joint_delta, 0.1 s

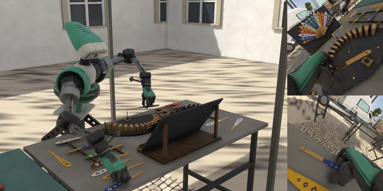R joints 28 57 24 53 52 -63 -10, 464 -741 8, 9 11 -99, 83 -56 2, 17, tips 17 24 107, 17 69 107, 6 43 74, -10 41 66, -22 39 60. L joints 120 51 -117 118 104 -37 2, 440 46 82, -12 -9 -99, -50 87 -1, 9, tips 18 -30 106, 18 -63 108, 6 -43 69, -10 -41 61, -21 -40 55. Torso joints 203. Base. Camera 778 -1952 757, -16 95 -28, 99 17 -1

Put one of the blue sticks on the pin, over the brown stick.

R505492495485499516490501t500500501m500500500r500500500l500500500 L495502493505485509511497t500499499i500503499m500500500r500500500l500500500 B500500500
